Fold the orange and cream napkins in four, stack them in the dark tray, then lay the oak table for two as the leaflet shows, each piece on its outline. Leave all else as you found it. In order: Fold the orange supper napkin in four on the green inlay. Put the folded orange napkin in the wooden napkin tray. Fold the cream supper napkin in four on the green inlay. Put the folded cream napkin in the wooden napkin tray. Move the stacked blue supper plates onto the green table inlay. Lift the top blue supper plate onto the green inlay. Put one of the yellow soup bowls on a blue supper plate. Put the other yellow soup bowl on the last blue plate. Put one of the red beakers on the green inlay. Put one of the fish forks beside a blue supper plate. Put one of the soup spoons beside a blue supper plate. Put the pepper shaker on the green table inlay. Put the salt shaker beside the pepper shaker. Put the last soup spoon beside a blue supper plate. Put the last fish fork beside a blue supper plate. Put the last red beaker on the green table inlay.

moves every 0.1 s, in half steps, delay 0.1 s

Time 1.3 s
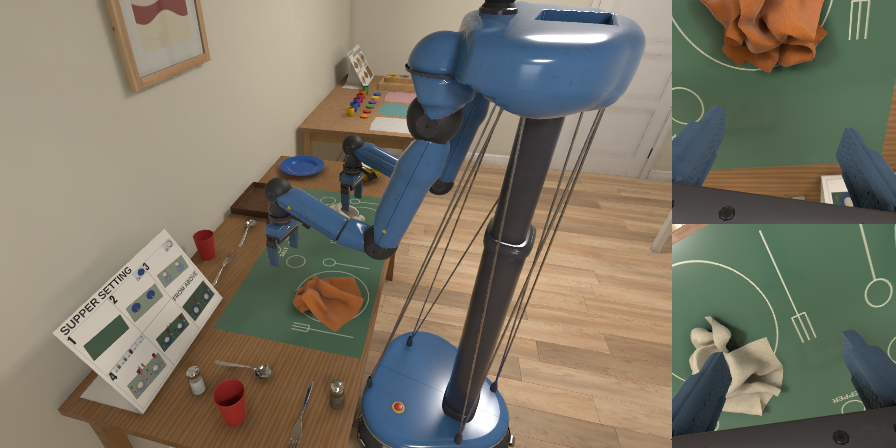C535 R513696567500600500451500413094e586661544 L456697490500600500451500413094e526659457

hold
E510497
E533488
E566476
E598465
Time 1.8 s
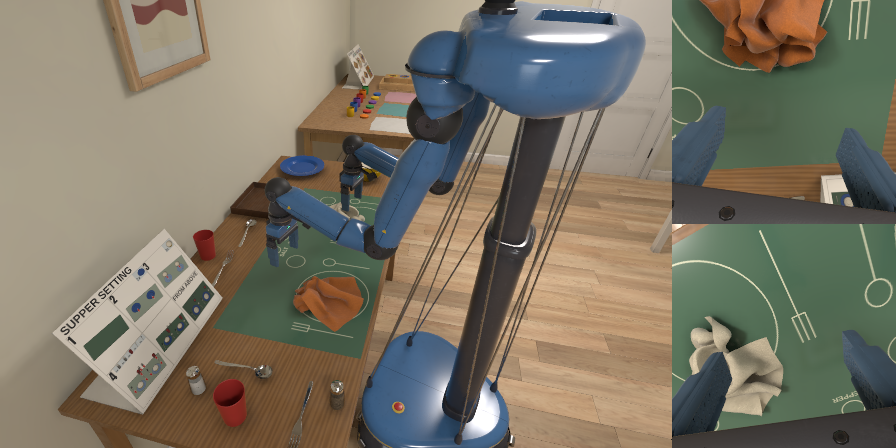C535 R513696567500600500451500413094e586661544 L456697490500600500451500413094e526659457

E620457
E626455
E617459
E592467
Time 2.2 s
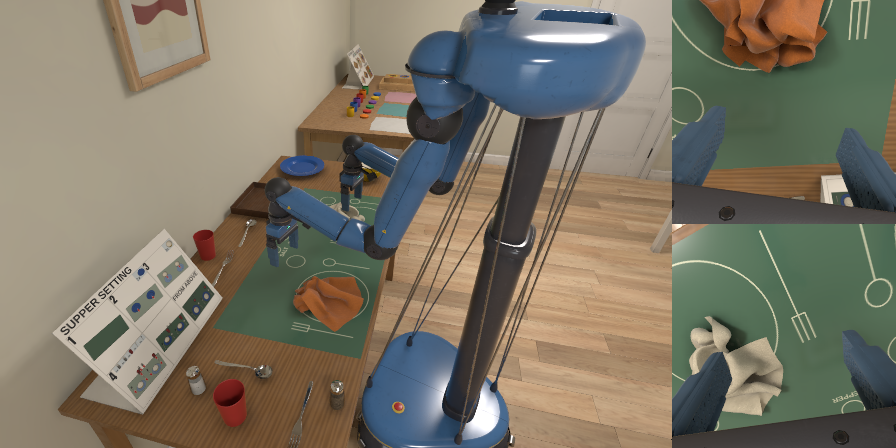C535 R513696567500600500451500413094e586661544 L456697490500600500451500413094e526659457

E557480
hold
hold
hold
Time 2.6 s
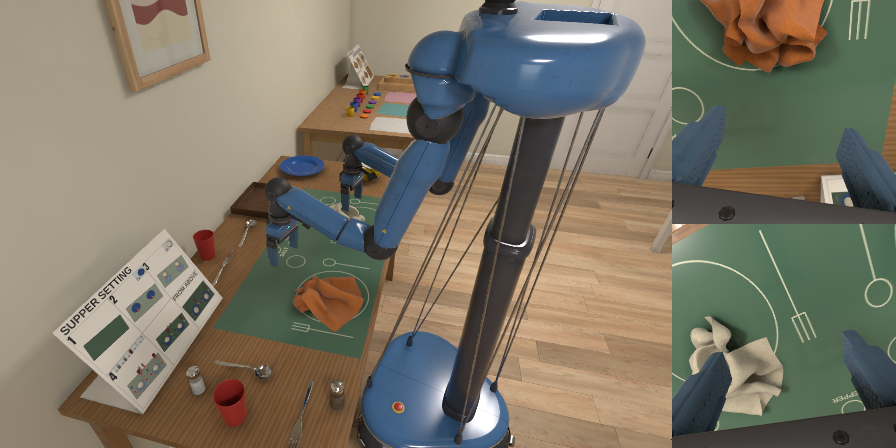C535 R513696567500600500451500413094e586661544 L456697490500600500451500413094e526659457

hold
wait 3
E490500
E470500
E444500
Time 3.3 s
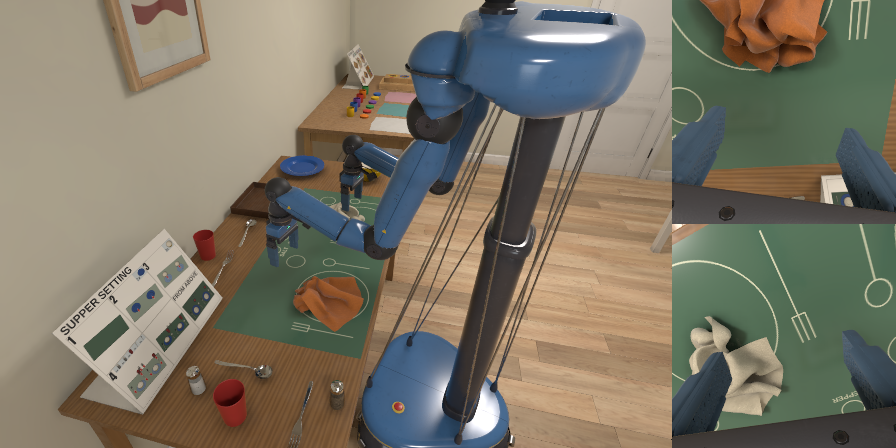C535 R513696567500600500451500413094e586661544 L456697490500600500451500413094e526659457

E416500
E390500
E367500
E350500
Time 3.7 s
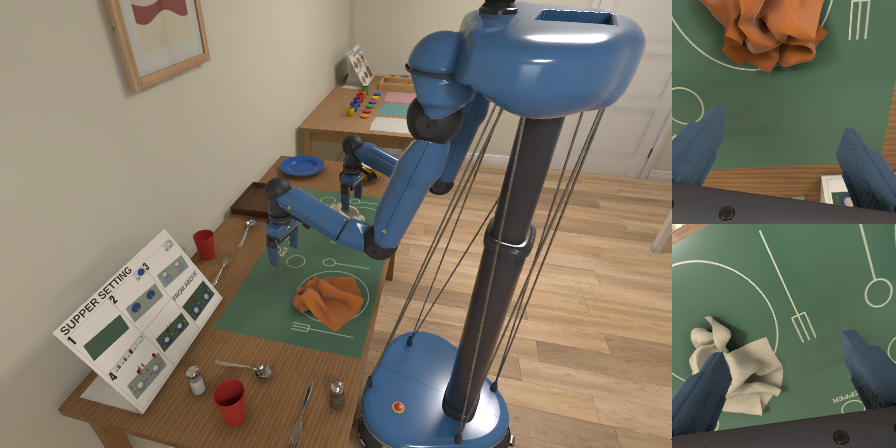C535 R513696567500600500451500413094e586661544 L456697490500600500451500413094e526659457

E339500
E333500
E333500
E339500
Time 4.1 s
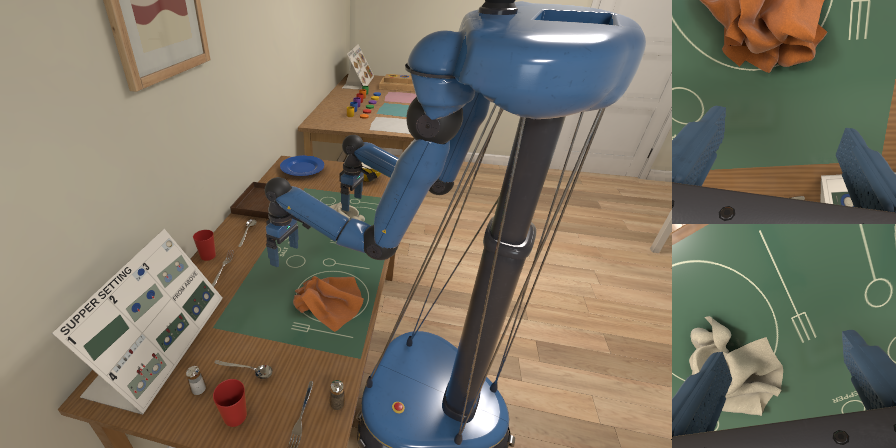C535 R513696567500600500451500413094e586661544 L456697490500600500451500413094e526659457

E352500
E370500
E393500
E419500
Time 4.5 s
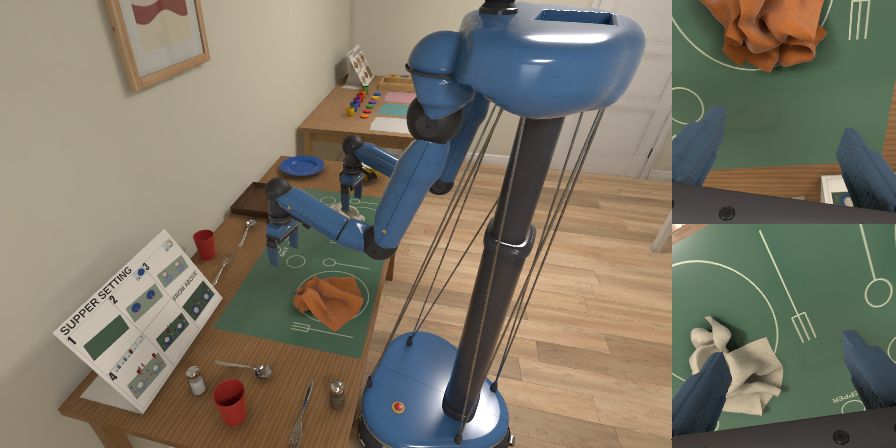C535 R513696567500600500451500413094e586661544 L456697490500600500451500413094e526659457

E449500
hold
hold
hold
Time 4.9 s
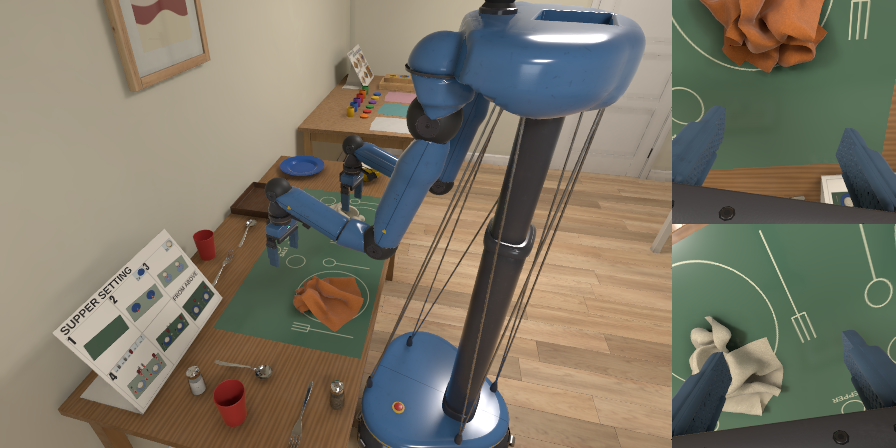C535 R513696567500600500451500413094e586661544 L456697490500600500451500413094e526659457

hold
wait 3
E509503
E532511
E564522
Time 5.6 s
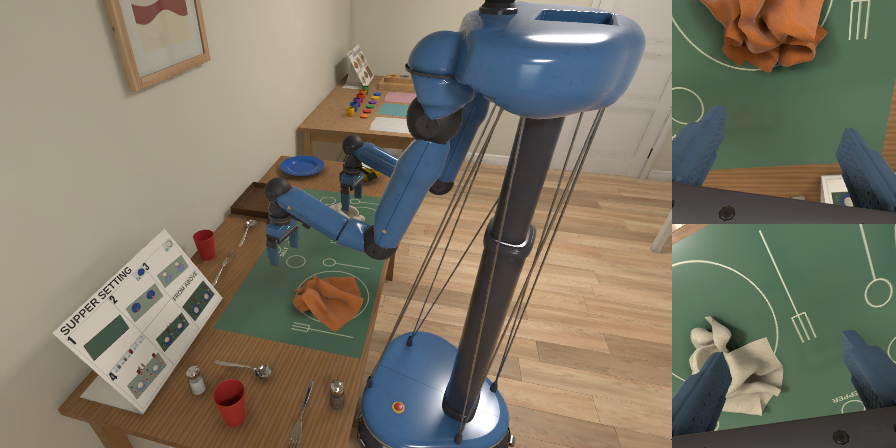C535 R513696567500600500451500413094e586661544 L456697490500600500451500413094e526659457

E596534
E621542
E633547
E633547
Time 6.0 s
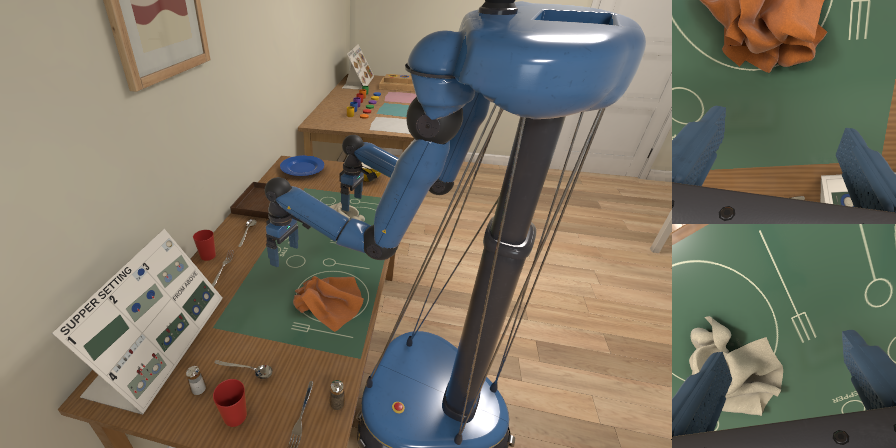C535 R513696567500600500451500413094e586661544 L456697490500600500451500413094e526659457

E618542
E591532
E556519
hold
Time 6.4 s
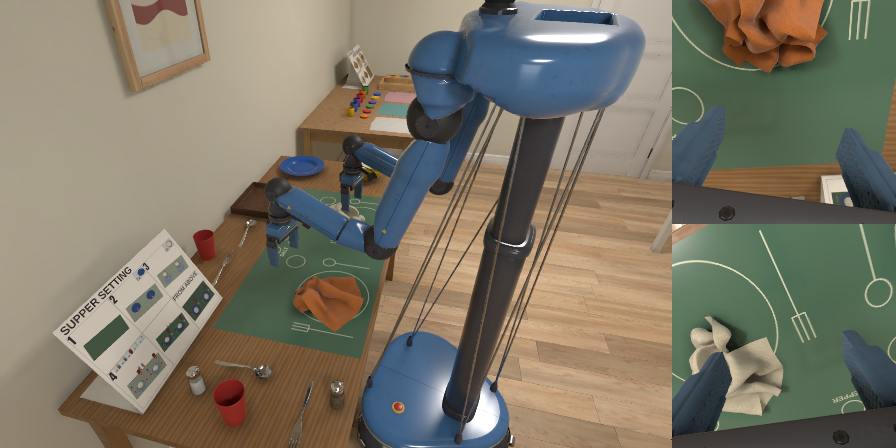C535 R513696567500600500451500413094e586661544 L456697490500600500451500413094e526659457

hold
hold
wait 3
B500500501
B500500509
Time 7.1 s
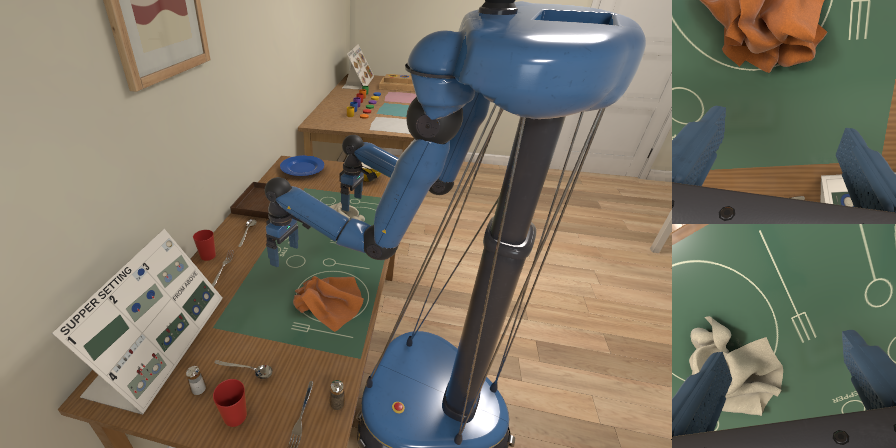C535 R513696567500600500451500413094e586661544 L456697490500600500451500413094e526659457

B500500525
B500500542
B500500554
B500500557
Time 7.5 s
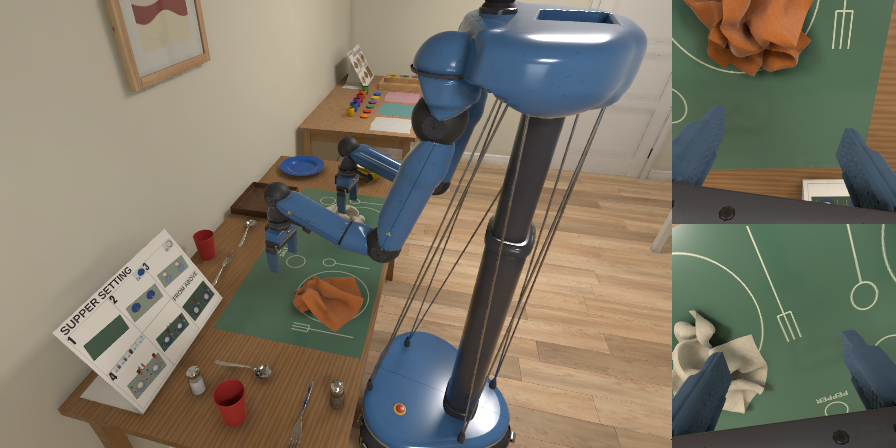C535 R507696561500600500457500410094e581661544 L456697480500600500457500410094e528659452

B500500553
B500500542
B500500525
hold
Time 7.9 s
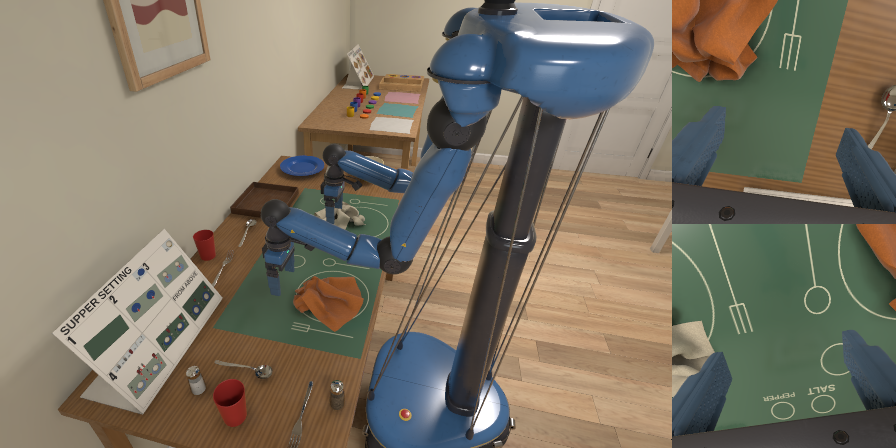C535 R495696546500600500472500404094e572661541 L458697458500600500472500404094e534659442

hold
hold
hold
hold
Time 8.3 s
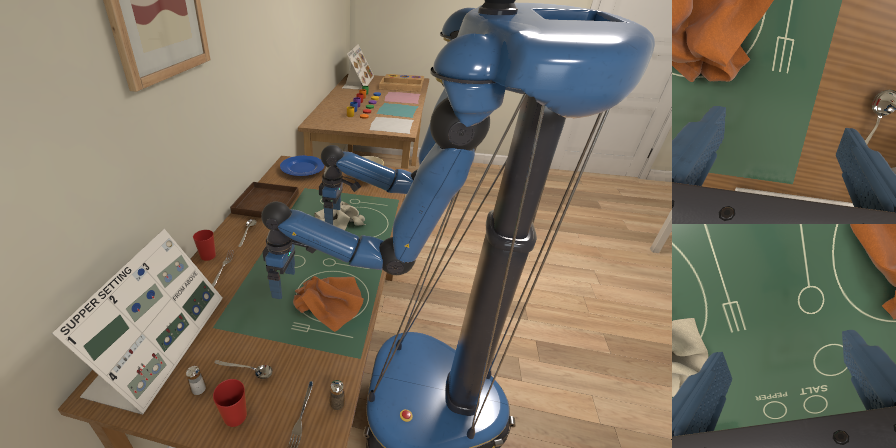C535 R494696545500600500473500404094e571661541 L459697457500600500474500404094e534659441

R501502496500496500500 L504502499500504500500
R502504493500490500497 L506504500500510500497
R506508490500480500500 L513508501500520500500
R508512485500472500494 L517512502500528500494
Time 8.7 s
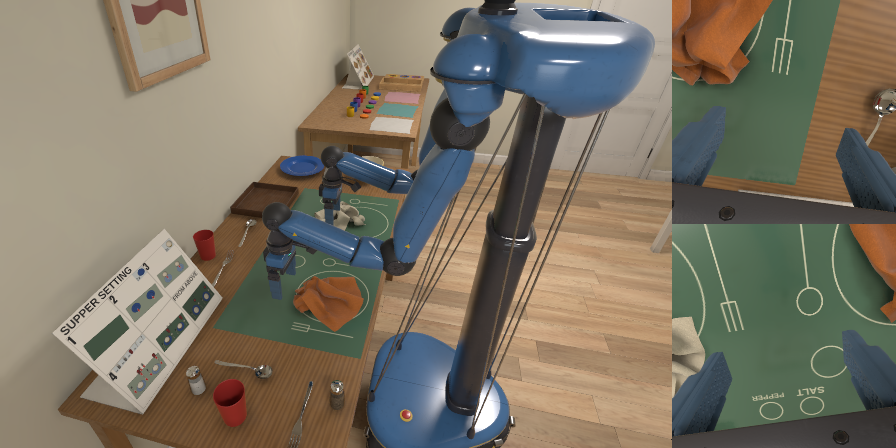C535 R495697544500600500477500403094e571661541 L459697457500600500470500405094e535659441

R509516481500470500500 L519514503500530500500
R507516479500468500500 L521514500500532500500
R507514479500468500500 L521516500500532500500
R509514481500468500495 L521516500500532500495
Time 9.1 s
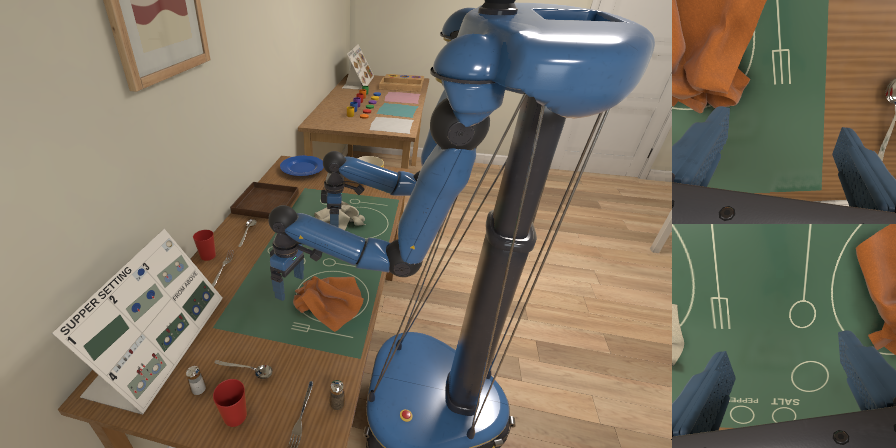C535 R496700541500600500500500400088e574661540 L463700457500600500449500414088e539660441

R507516481500468500500 L521516500500534500500
R507516481500468500500 L519514501500534500500
R509514481500468500500 L521514502500532500500
R507514481498468501495 L521516502500532500495
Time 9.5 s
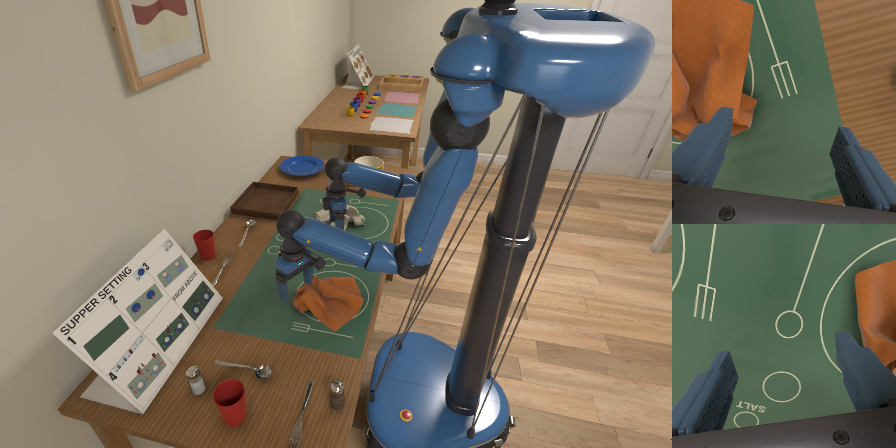C535 R498704536500600500525500403083e576661540 L468704457500600500428500430083e544661440

R507516479498468501500 L519516501500532500500
R509516479500468500500 L521516500500532500500
R507516481500466500500 L521514500500532500500
R507514481500466500495 L521514500500532500495
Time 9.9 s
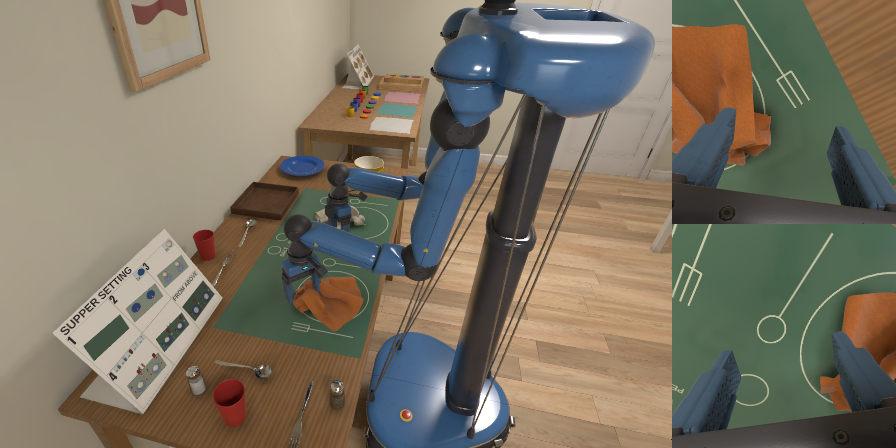C535 R500707532500600500548500412078e578662539 L472707458500600500413500450078e549662439

R509514481500468500500 L519516503500532500500
R507516481500468500500 L519516503500532500500
R507516479500468500500 L521516500500532500500
R507514479500468500495 L521514500500532500495
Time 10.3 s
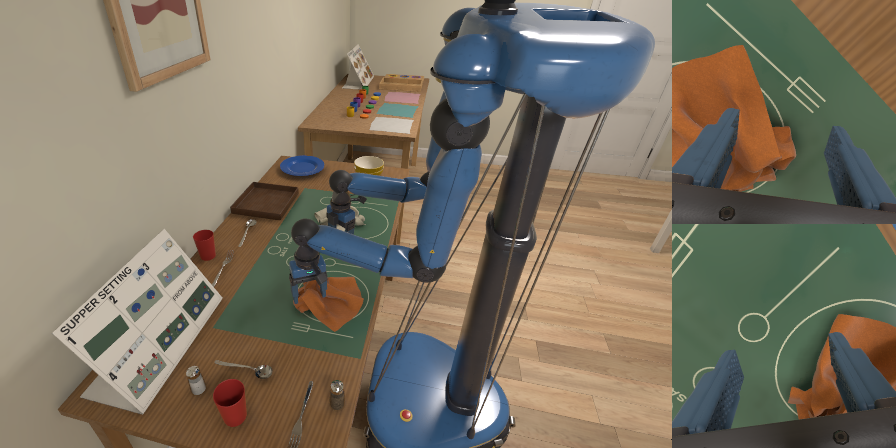C535 R501711528500600500569500428073e580662539 L477711458500600500404500474073e553662438

R507514481500468500500 L521514500500532500500
R509516481498468501497 L519514501500532500497
R509516481498468501500 L521516502500534500500
R507516481500468500500 L521516502500534500500
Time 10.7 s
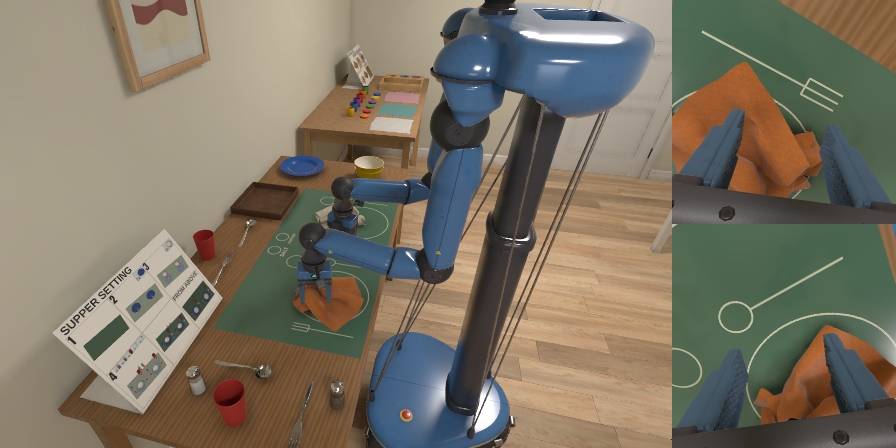C535 R503714523500600500585500448065e581662539 L481714458500600500400500499065e558662436

R507514481500468500500 L519514501500532500500
R507514479500468500495 L519516501500532500495
R507516479500468500500 L519516501502532499500
R507516479500468500500 L521516500502532499500
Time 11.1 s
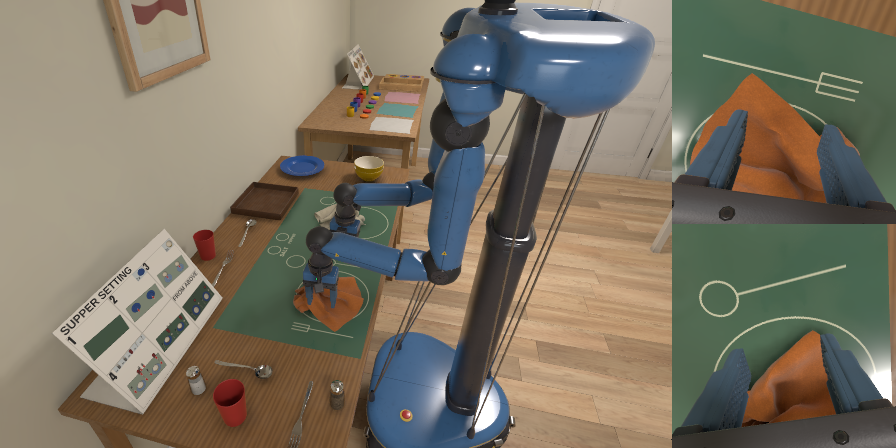C535 R505717519500600500595500467060e582662539 L485718459500600500402500521060e562662435

R509514481500468500500 L521514500500532500500
R509514481498468501495 L521514502500532500495
R507514481498468501500 L521516502500532500500
R507516481500468500500 L519516501500532500500
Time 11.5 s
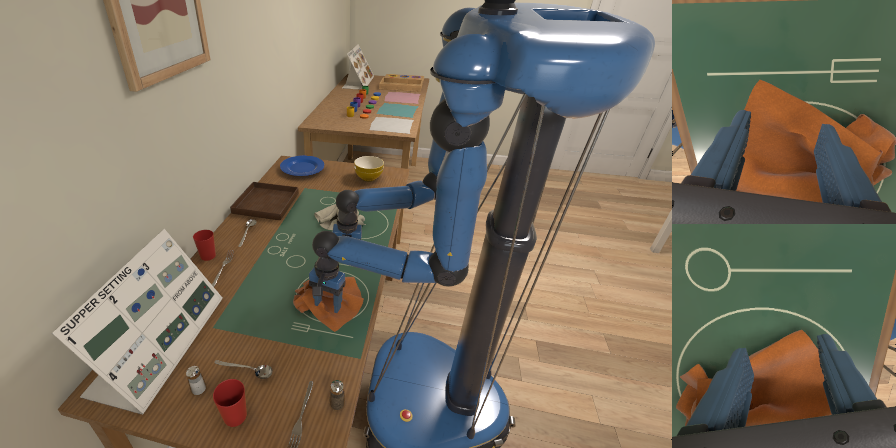C535 R506722514500600500600500495055e582662539 L491722459500600500412500548055e566662434

R507516481500468500500 L519514501500532500500
R505514482500472500497 L519514501500530500497
R505508486500480500500 L513510501500520500500
R504504493500486500500 L508504500500512500500
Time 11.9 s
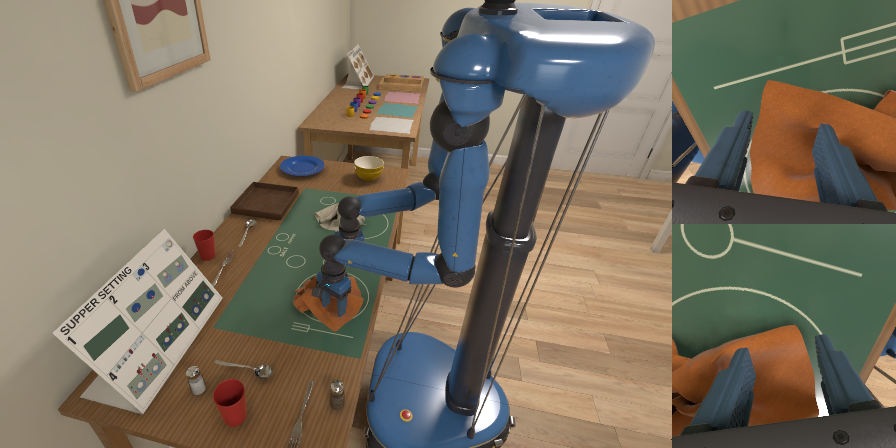C535 R508725511500600500599500517052e582662539 L494725459500600500425500566052e570661432

R501502498 L504502501
L502500501500502500500
R500500500
L500500500
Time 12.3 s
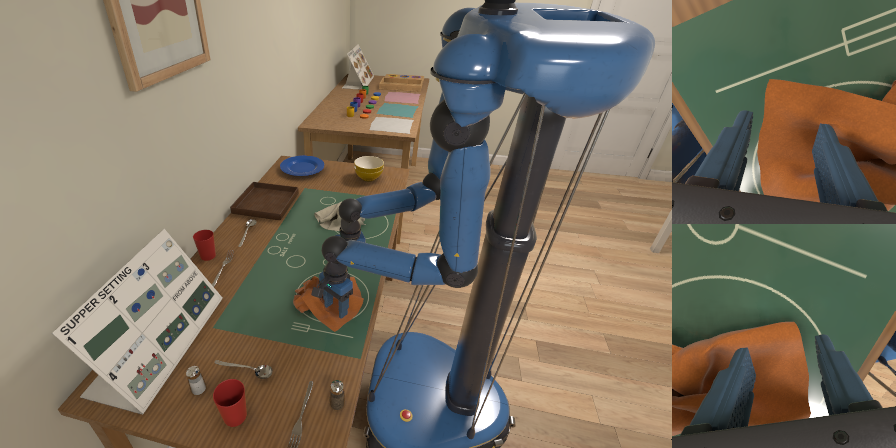C535 R508726509500600500597500526052e582662539 L496726459500600500431500572052e570661432

hold
R499506498 L499506498
R499516498 L497514497
R501526496 L497526497
R500534494 L496534495
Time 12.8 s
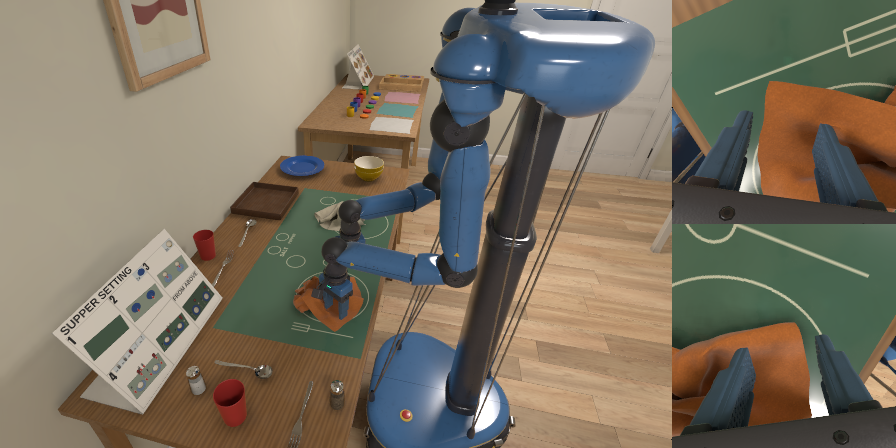C535 R508727509500600500597500525052e582662538 L496727459500600500431500572052e570661432

R498536492 L494538493
R498536492 L495536495
R501528496 L497528497
R501518498 L497518497
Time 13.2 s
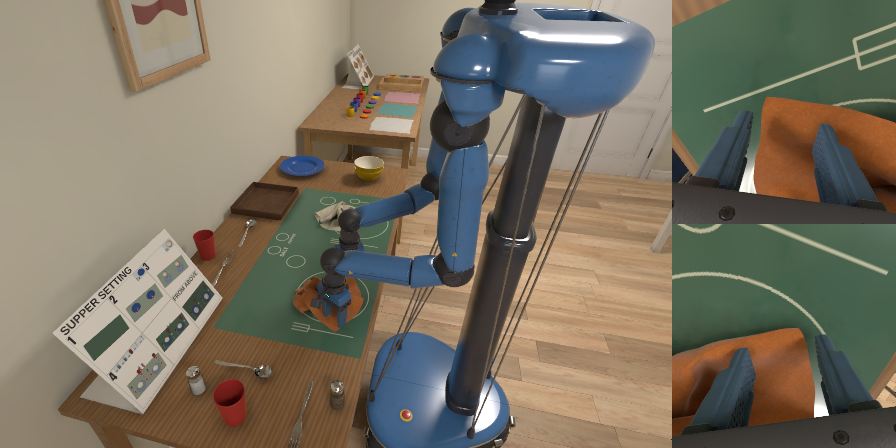C535 R508736507500600500597500525052e580662538 L495736458501600500431500572052e569661433

R499508498 L499508498
hold
hold
hold
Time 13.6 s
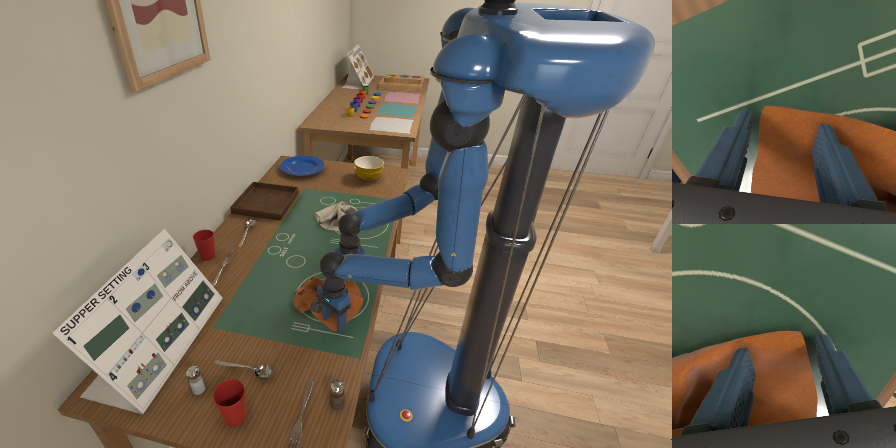C535 R508738507500600500597500525052e580662537 L494738457500600500431500572052e568661433

R500500500 L500500500
R500502500
R500504500 L500502500
R500504500
R500504500
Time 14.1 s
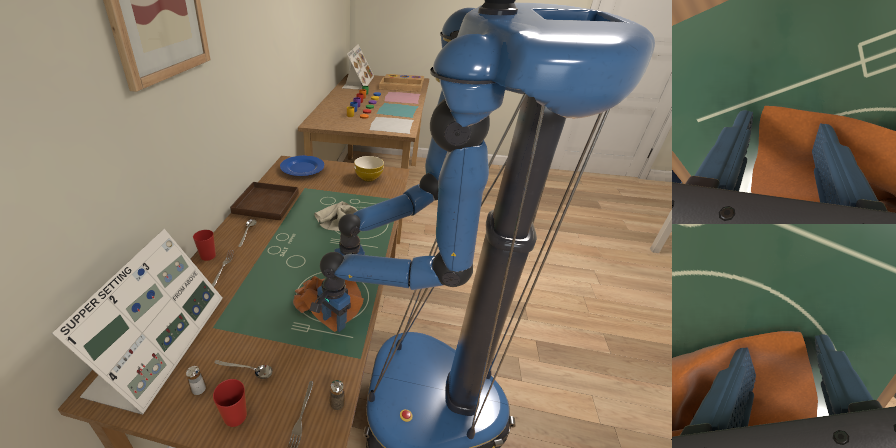C535 R508739507500600500597500525052e580662537 L494738457500600500431500572052e568661433

R500504500
R500504500 L500500500
R500504500
R500504500 L500502500
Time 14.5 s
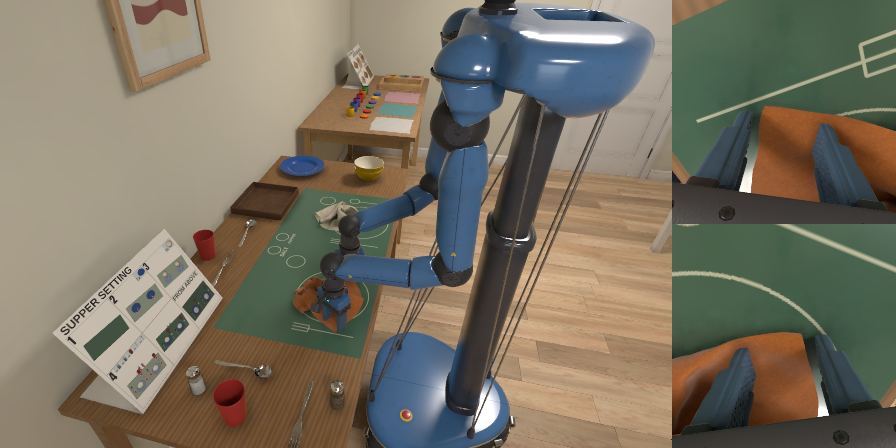C535 R508740507500600500597500525052e579662537 L494739457500600500431500572052e568661433

hold
R500502500
R500504500
hold
hold
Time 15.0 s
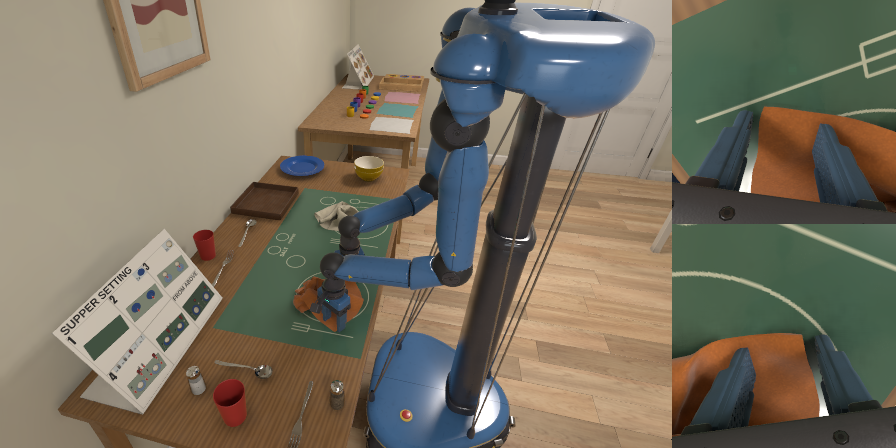C535 R508740507500600500597500525052e579662537 L494739457500600500431500572052e568661433

L500502500
hold
hold
R502504501
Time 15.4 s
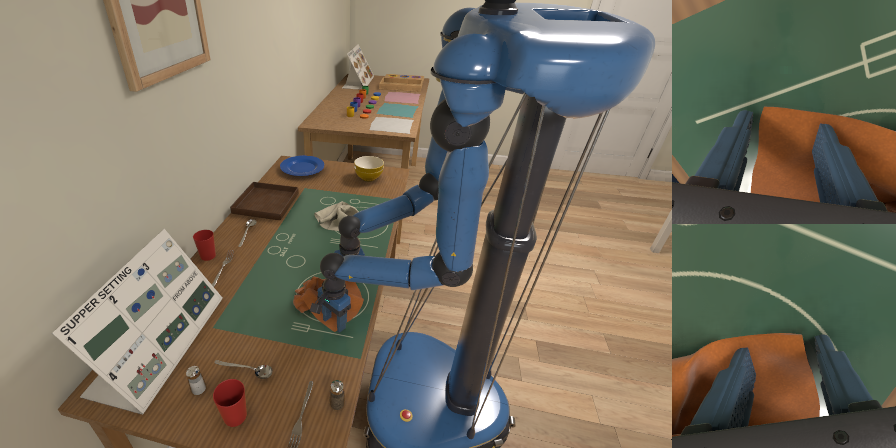C535 R508740507500600500597500525052e579662537 L494739457500600500431500572052e568661433

hold
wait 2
L498506501
L498508501
R500506500 L500504500
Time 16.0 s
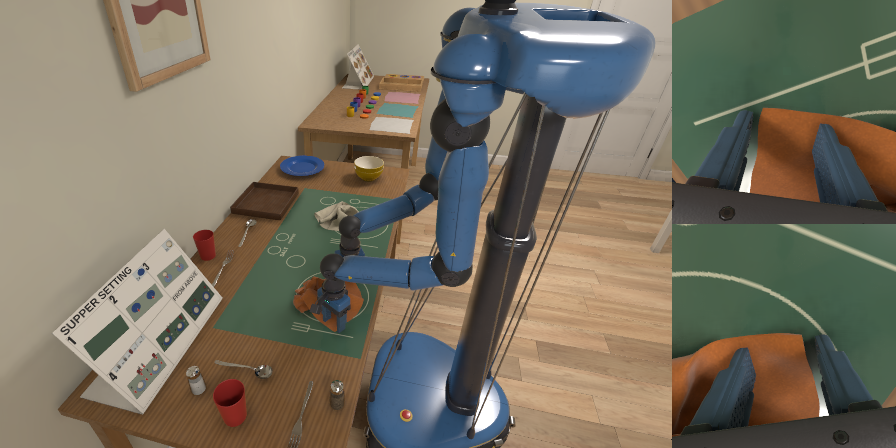C535 R508740507499600500597500525052e579662537 L494740457500600500431500572052e568661433

hold
R502506501
L500502500
hold
R502506501499500498494 L498502501500500500494
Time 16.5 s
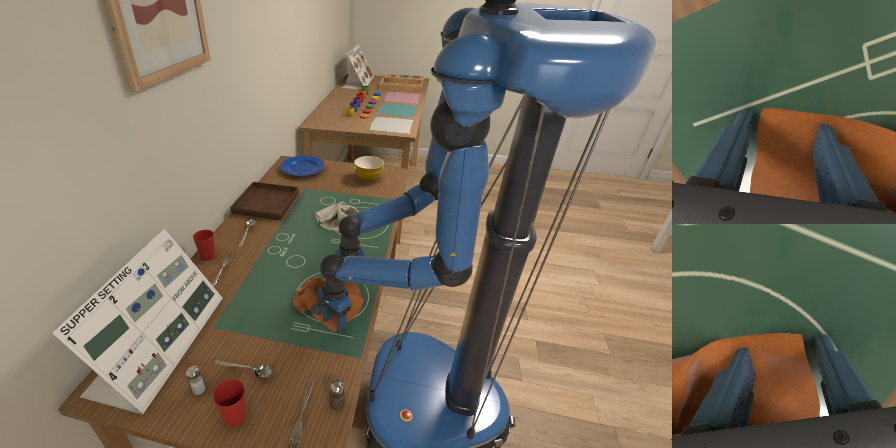C535 R508740507499600500597501525052e579662537 L494740457500600500431500572052e568661433

L500504500
hold
hold
R502506501501500498491 L500504500499500498491
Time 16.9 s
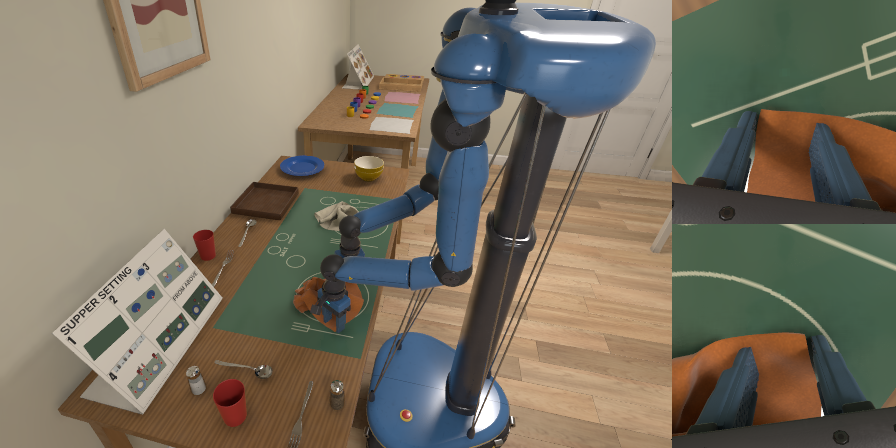C535 R508740507499600500597501525046e579662537 L494741458500600500431500572046e568661433

hold
R504506501499500498503 L501504498500500500503
hold
R504508501501500498496 L502504499499500498496
